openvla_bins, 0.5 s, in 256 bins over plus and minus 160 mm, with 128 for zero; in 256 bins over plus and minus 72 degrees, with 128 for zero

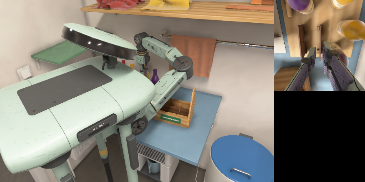R 44 -116 1333, 7 83 55, 50 -51 70, 14. Base. Camera 817, -6 -83 -56

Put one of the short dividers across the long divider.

119 128 138 128 128 128 30 128 128 128
